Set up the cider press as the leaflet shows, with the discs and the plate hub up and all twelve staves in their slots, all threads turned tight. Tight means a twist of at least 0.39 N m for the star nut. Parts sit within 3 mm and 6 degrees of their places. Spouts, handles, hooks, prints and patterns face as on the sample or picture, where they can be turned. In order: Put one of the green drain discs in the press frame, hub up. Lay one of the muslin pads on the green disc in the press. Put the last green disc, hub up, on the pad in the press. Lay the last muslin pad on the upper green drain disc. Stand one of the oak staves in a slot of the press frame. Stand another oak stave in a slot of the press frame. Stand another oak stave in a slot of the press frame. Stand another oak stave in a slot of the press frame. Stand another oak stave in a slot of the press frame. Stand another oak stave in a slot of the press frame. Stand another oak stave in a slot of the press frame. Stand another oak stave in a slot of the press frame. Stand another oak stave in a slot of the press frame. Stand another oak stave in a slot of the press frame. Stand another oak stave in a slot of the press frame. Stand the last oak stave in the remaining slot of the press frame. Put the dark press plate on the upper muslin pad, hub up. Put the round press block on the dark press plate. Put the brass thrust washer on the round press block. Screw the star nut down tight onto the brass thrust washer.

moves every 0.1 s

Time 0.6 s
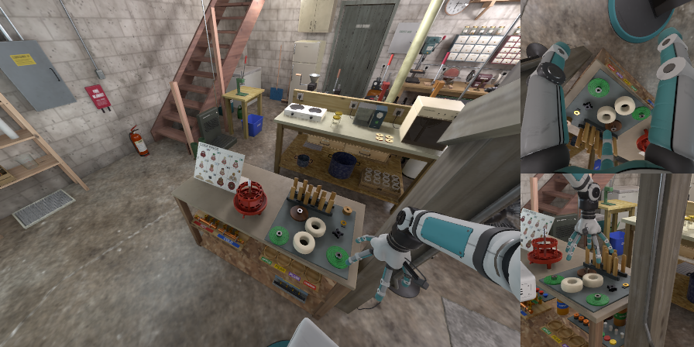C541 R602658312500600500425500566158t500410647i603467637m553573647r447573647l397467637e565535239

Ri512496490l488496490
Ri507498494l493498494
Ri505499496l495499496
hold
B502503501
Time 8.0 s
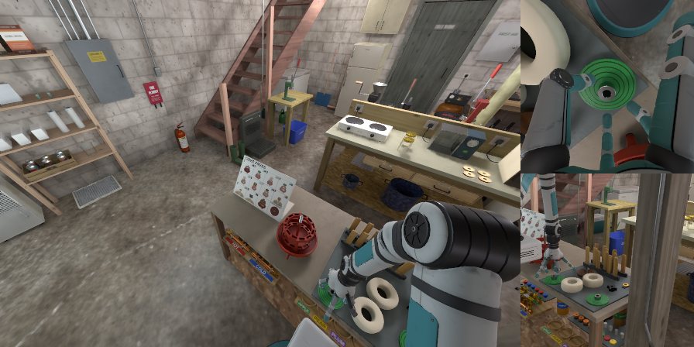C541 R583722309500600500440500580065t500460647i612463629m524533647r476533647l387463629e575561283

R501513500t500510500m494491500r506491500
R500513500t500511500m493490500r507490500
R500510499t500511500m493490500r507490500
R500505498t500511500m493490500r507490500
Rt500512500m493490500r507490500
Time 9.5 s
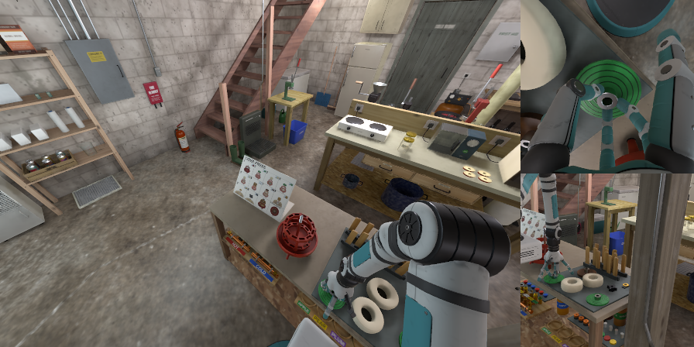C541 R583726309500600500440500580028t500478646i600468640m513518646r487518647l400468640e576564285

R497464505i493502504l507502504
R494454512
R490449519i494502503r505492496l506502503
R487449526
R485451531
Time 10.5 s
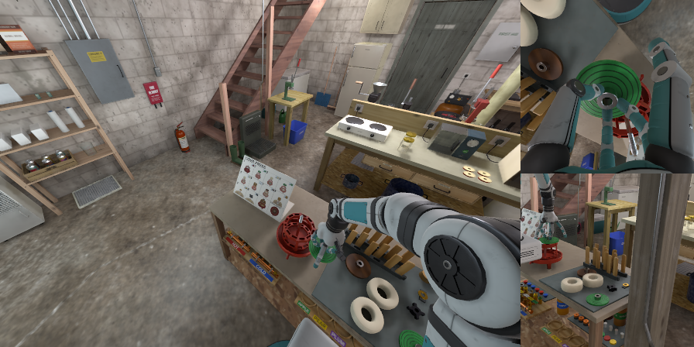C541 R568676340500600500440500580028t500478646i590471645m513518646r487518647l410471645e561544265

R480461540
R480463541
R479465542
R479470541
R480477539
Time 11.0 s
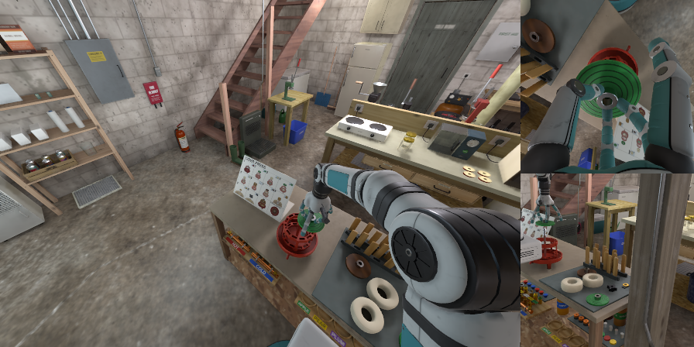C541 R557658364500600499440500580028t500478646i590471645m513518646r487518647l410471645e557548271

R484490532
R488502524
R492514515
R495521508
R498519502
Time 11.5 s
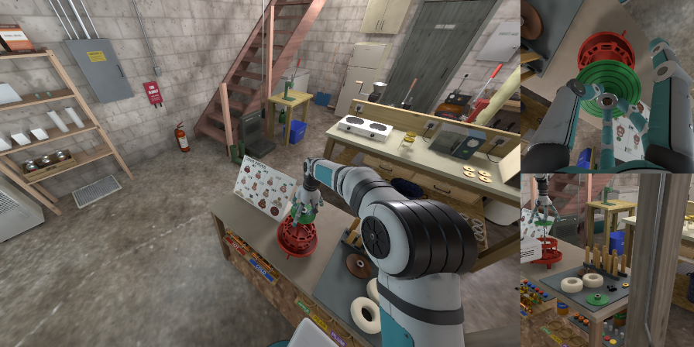C541 R552663374500600499440500580028t500478646i590471645m513518646r487518647l410471645e554556281

R500512499
hold
R501500498
hold
hold
R501503500
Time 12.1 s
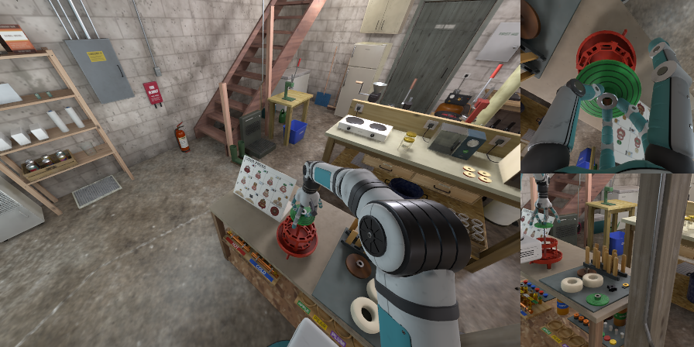C541 R552666374499600500440500580028t500478646i590471645m513518646r487518647l410471645e554557282

R502507500
R502509500
R501510499t500509495i499500501r504492496l501500501
R500514498
R499519498
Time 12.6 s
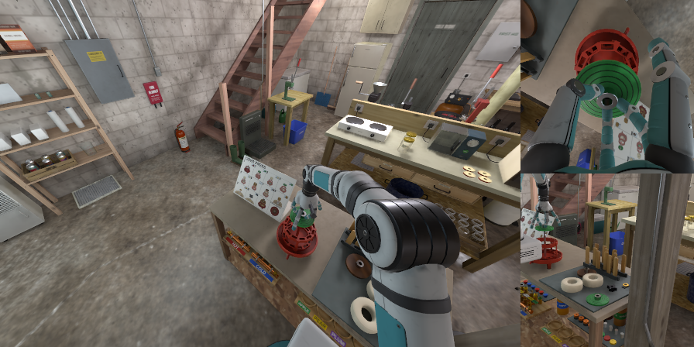C541 R553671375499600500440500580028t500479646i590471645m513518646r487518647l410471645e554560285

R500524498
R500528498
R500530498
R500529499
R500528498
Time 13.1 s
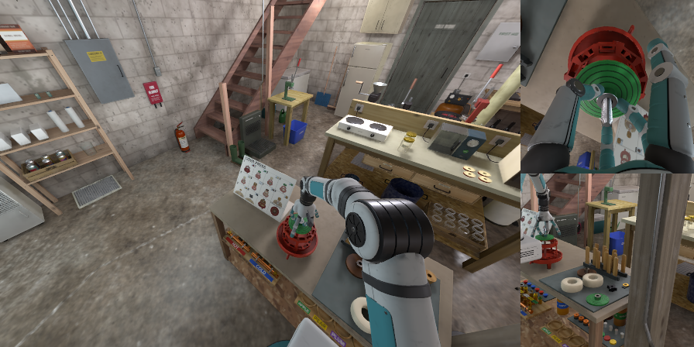C541 R552687375499600500440500580028t500479646i590471645m512518646r486518647l410471645e554566290

R500526498
R500520498
R500513498
R500506498
hold
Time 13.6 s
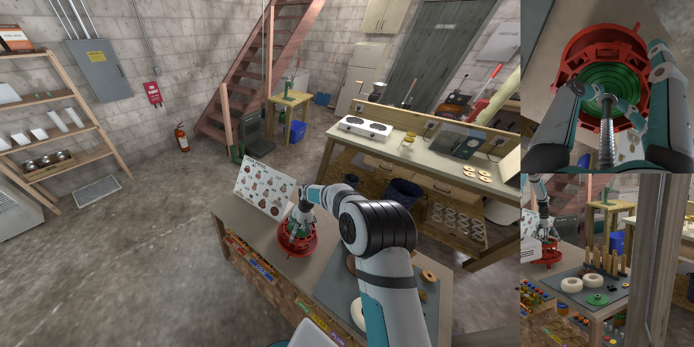C541 R552697374499600500440500580028t500479646i590471645m512518646r486518647l410471645e554571294

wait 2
Rt500505498m499497499r503496498
Rt500499500m500499500r500499500
Rm500501500r500501500
R500497499m501501500r500501500
R500494499t500500499r500501500
R500489499t500499500m501501500r499501500
R500483498t500495500i502500499m503504500r497504500l498500499
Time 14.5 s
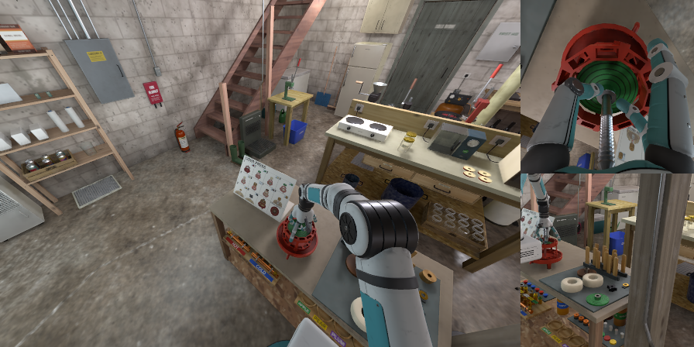C541 R552695374499600500440500580032t500477646i590471645m513520647r485520647l410471645e554570293

R501477498t500491501i512496493m505507500r495506500l488496493
R501462499t500488500i516495489m507509500r494509499l484495489
R501448497t500488500i516495489m508510500r493509499l484495489
R502442495t500488500i512496491m508510500r493510500l488496491
R505446492500501499500t500488500i508497494m508510500r493510500l492497494
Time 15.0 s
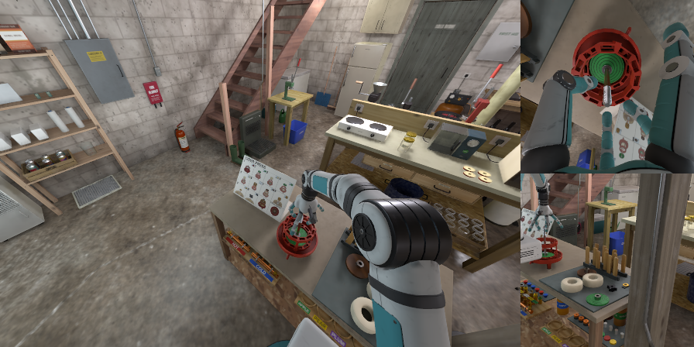C541 R553674374499600500440499580060t500461646i607466634m522531647r477530646l393465634e555560285

R507460490t500488500i506498495m507510500r493510500l494498495
R509475487499502500500t500489500m507510500r493510500
R513493481499503500500t500489500m507510500r493510500
R518507474500504500500t500489500m507510500r493510500
R524517465500505500500t500488500m507510500r493510500
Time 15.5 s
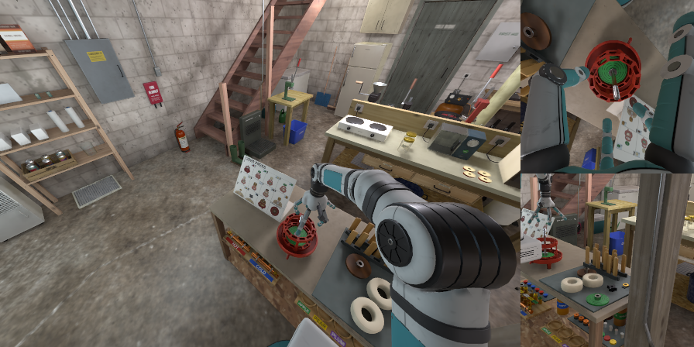C541 R559664365500600500444500583095t500444647i612463630m532545647r467545647l388463630e557552276

R530521457500506500500t500488500m507510500r493510500
R534523452500506500500t500488500m507510500r493510500
R534524450500507500500t500489500m507509500r493510500
R534525450500507500500t500489500m507509500r493510500
R534525451500507500500t500489500m507509500r493509500
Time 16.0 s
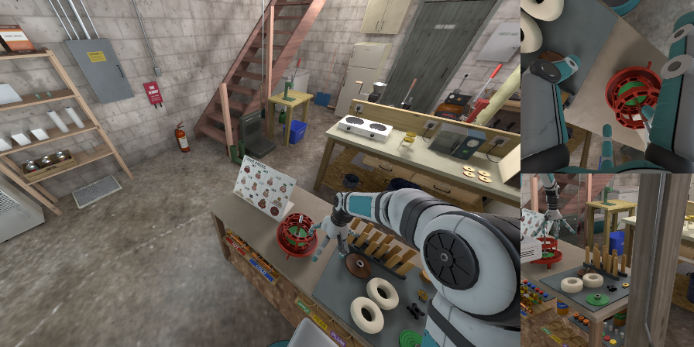C541 R576677341500600500454499589131t500426647i612463629m543559647r457559647l387463629e563545266

R535525451499507500500
R535525451499507499500t500497500
R534526451500506499500
R533527452500507500500
R533529453500507500500
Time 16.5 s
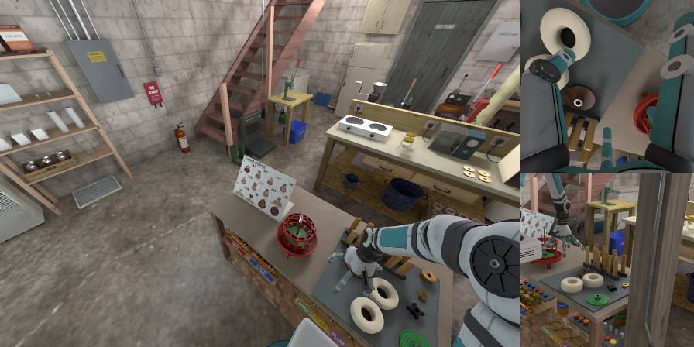C541 R595692315499600500466499594145t500419647i613463629m547565647r452565647l387463629e573545262

R533531453500506499500
R531533455500506499500
R528535459499506499500
R522534469499505499500
R514531480
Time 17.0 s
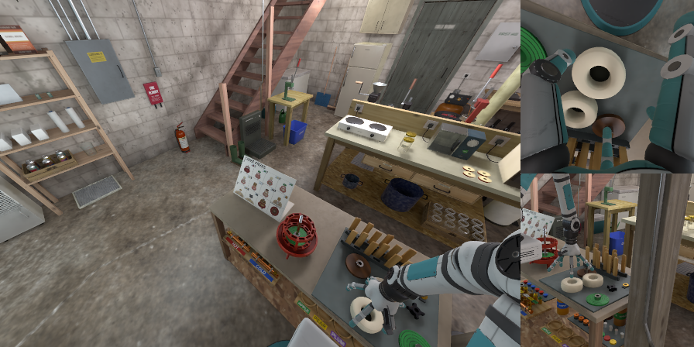C541 R610710293500600500477500597145t500419647i613463629m547565647r452565647l387463629e589552265

R507522490500501500500
R502512496
R500505498
R499501499
hold
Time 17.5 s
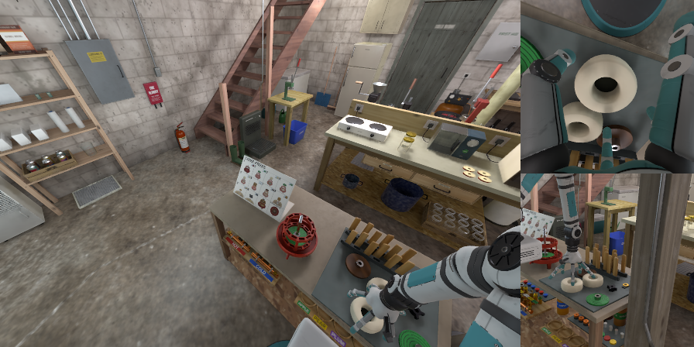C541 R612717291499600500478500597145t500419647i613463629m547565647r452565647l387463629e594557268

hold
hold
R500505498t500504500m499498500r502498500
R500511498t500508500m497495500r504495500
R501514498t500510500m495493500r506493500
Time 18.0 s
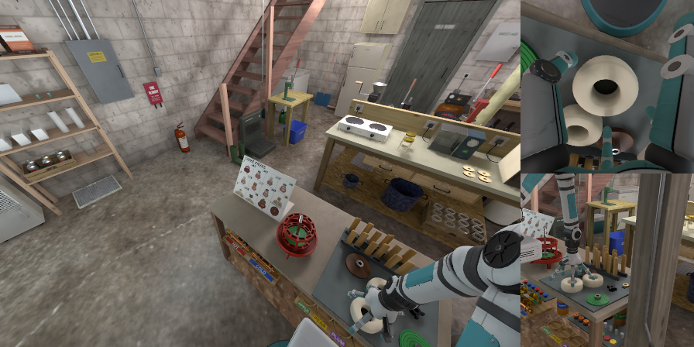C541 R612720291499600500478500597137t500425647i613463629m546562647r455562647l387463629e595559270

R501514498t500509500m494492500r506492500
R500511498501500499500t500507500m494492500r506491500
R499506499t500505500m494492500r506491500
R499502499t500505500m494491500r506491500
Rt500505500m494492500r503497500
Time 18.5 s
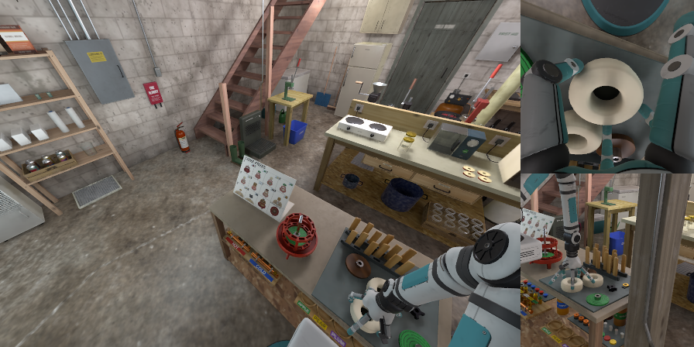C541 R612725291500600500478500597111t500434647i613463629m537551647r463550647l387463629e597563272

Rt500493500m498497500r503497500
Rt500498501m499499500r502498500
Rt500504500i497501503m497497499r504495499l503501503
Rt500512500i494502505m494493499r506492499l506502505
Rt500511499i494502505m494493499l506502505
Rt500513499i494502505m492490499r508489499l506502505
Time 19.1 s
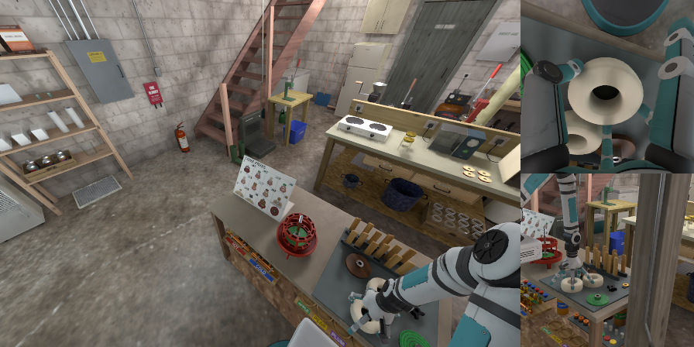C541 R612725291500600500478500597108t500434647i608465634m536549647r465548647l392465634e597563273

R500494499i494502505l506502505
R500488500i494502505m492490499r509489499l506502505
R496477505i494502504l506502504
R491467512i495502503l505502503
R483460522
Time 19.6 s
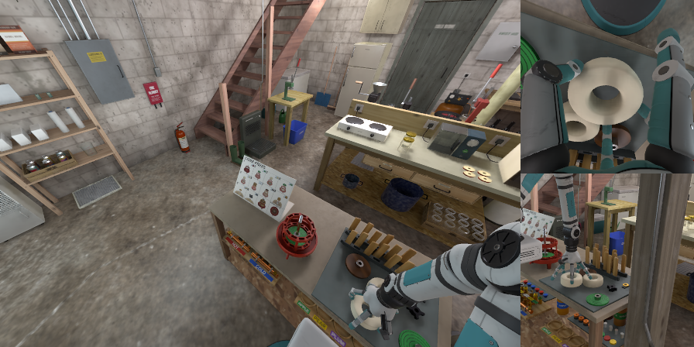C541 R610716293500600500478500597108t500434647i599468640m536548646r465548647l401468640e591556269

R477458530i495502503l505502503
R474459536t500513500i494502503m491491499r508490499l506502503
R473461538
R472462539i495501502l505501502
R471463539500500501500i496501502l504501502
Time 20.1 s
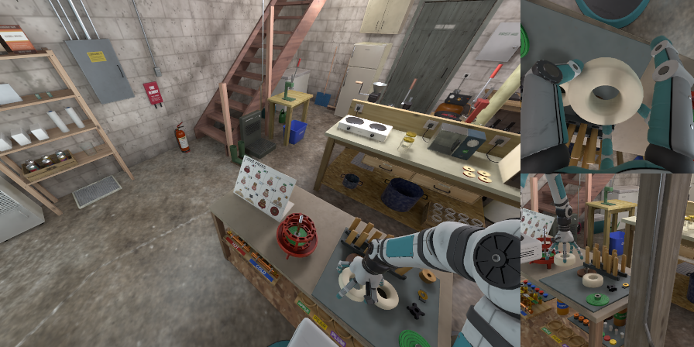C541 R596694313501600500478500597108t500434647i592470644m536549646r465548647l408470644e574545263

R471464540
R471465540
R470465541
R470466541
R470467541
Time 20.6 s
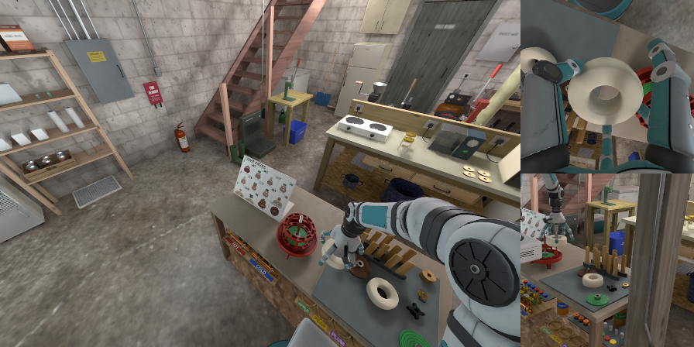C541 R580676336500600500478500598108t500434647i590471645m536548646r465548647l410471645e564543263

R470468542
R469469543
R468471543
R468475543
R469480543
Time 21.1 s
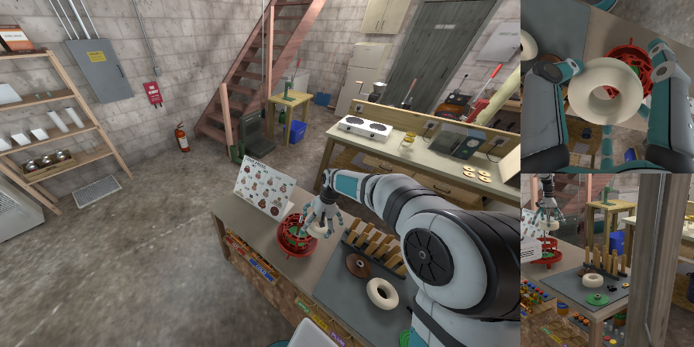C541 R563660360500600500478500598108t500434647i589471645m536548646r465548647l411471645e558548271

R472489538
R477500530
R485513520
R491524511
R496533504
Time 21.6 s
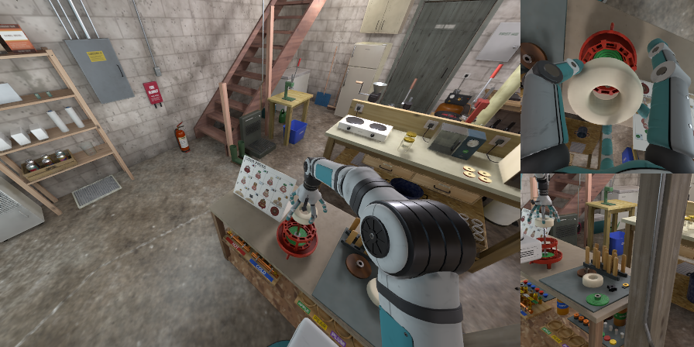C541 R552664375500600499478501597108t500434647i589471645m536548646r465548647l411471645e554558282

R499538500
R501537498
R501532498
R500523498r509491499
R500514498
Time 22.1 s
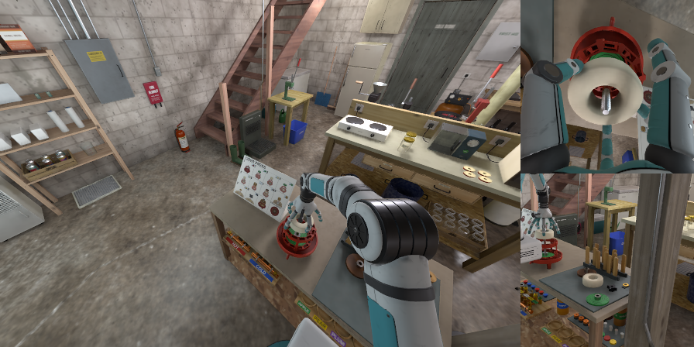C541 R552682375500600500478500597108t500434647i589471645m536548646r465548647l411471645e554565289

R500506498
hold
hold
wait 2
R501504500
R501510500
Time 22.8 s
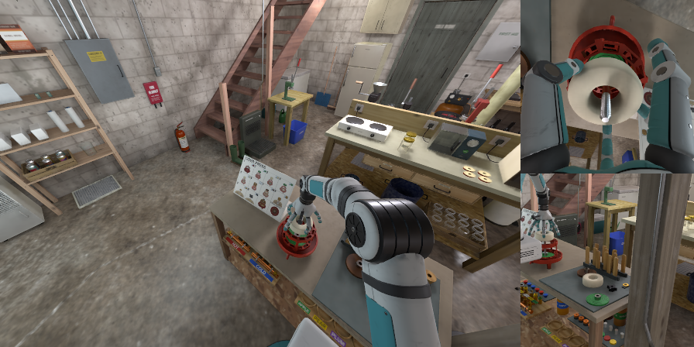C541 R552685375500600500478500597108t500434647i589471645m536548646r465548647l411471645e554566290

R501513499
R500512498
R500511498
R500510498
R500505499
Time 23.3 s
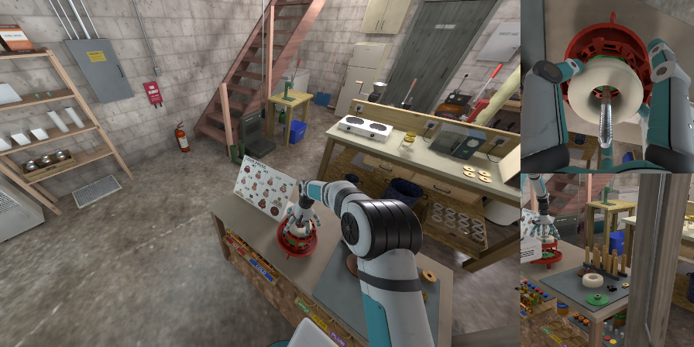C541 R552692375500600500478500597108t500434647i589471645m536548646r465548647l411471645e554569292

R500500499
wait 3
R500499498t500510500m493493500r507493500
Rt500503500m498498500r502498500
Rt500499500m500501500r500501500
hold
Rt500499500m500501500r500501500
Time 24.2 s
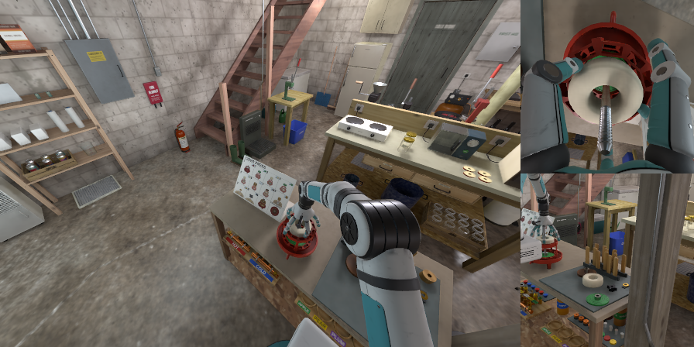C541 R552693375500600500478500597111t500432647i589471645m537550646r464549647l411471645e554570293

Rt500499500m501501500r500501500
Rt500497500m502502500r498502500
Rt500492500i508498496m505507500r495507500l492498496
Rt500491500i515495491m507510500r493509500l485495491
Ri518494488r494509500l482494488
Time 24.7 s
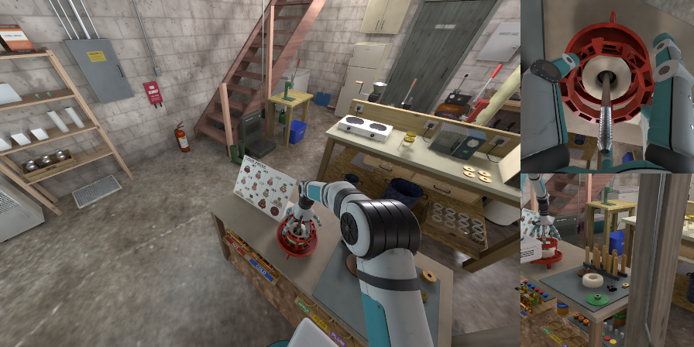C541 R552693375500600500478500597128t500424647i599468640m542557647r459556647l401468640e554570293

Ri513496491m503505500l487496491
Ri510497492l490497492
R500498499t500498500i506498495m502503500r498503500l494498495
R500493499t500494500i504498496m504505500r496505500
R500488498500499500500t500491500m505508500r494508500l497499498
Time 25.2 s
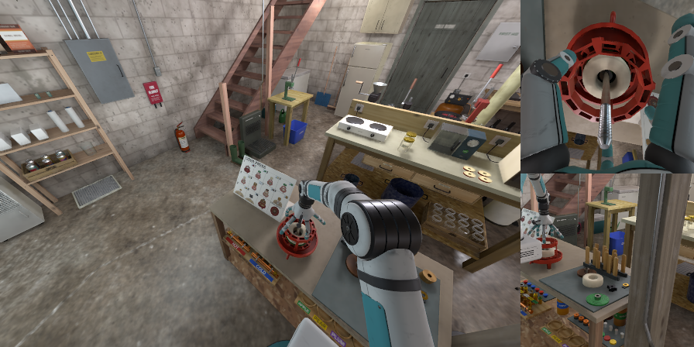C541 R552691376500600500478500597142t500419647i611464630m546563647r454563647l388464630e554569292

R500480495500491500500t500492500m505507500r494508500
R499476492500482500500t500496500i501500499
R498476490500476500500t500500499
R497481489500473500500t500501500
R497485490500472500500l498499498
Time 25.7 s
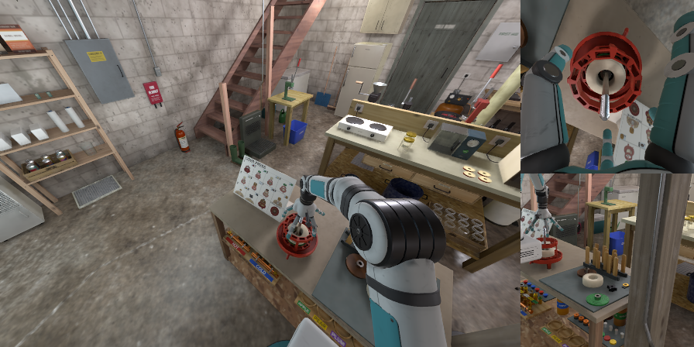C541 R551681372500600500442500582156t500414647i612463629m550569647r449570647l389464631e554562287

R498487490500472500500
R498488489500472500500
R498488489500472500500l499500499
R497488489500473500500
R497489489500473500500
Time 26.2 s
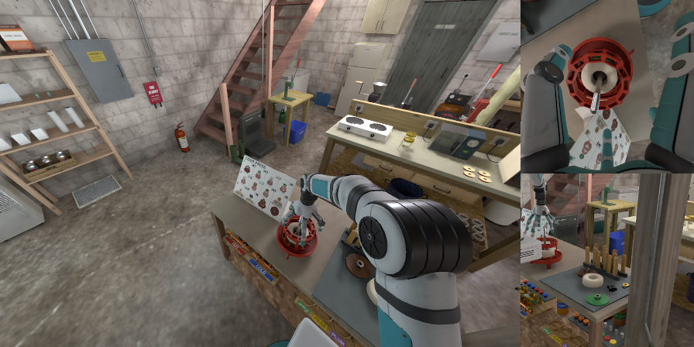C541 R550675367500600500411500546156t500414647i612463629m550569647r449570647l387463629e553557281

R498489489500472500500
R498490489500472500500
R498490489500472500500
R498491489500472499500
R498491489500473500500
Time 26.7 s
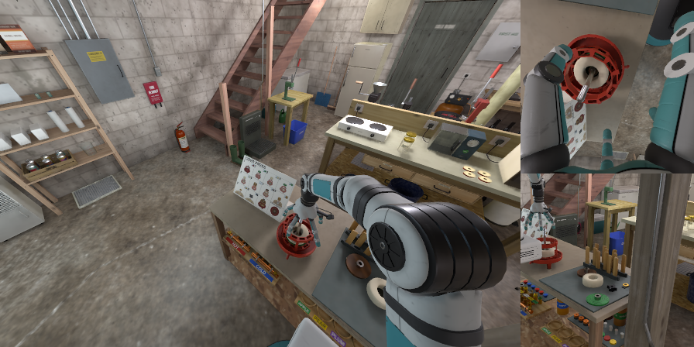C541 R549670362500600500400500495156t500414647i613463629m550569647r449570647l387463629e553552276

R497492489499473500500
R498491490500472500500
R498492489500472500500
R498493489500472500500
R498494489500472500500
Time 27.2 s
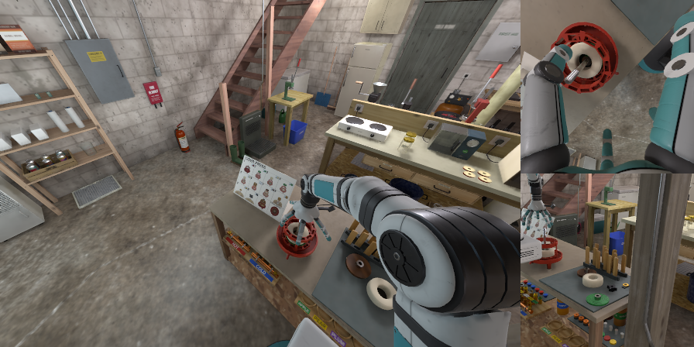C541 R547666357500600500419500441156t500414647i613463629m550569647r449570647l387463629e553548271

R498495489500473500500
R497496489500473500500
R497498489500472500500
R498501490500473500500
R498510490500476500500
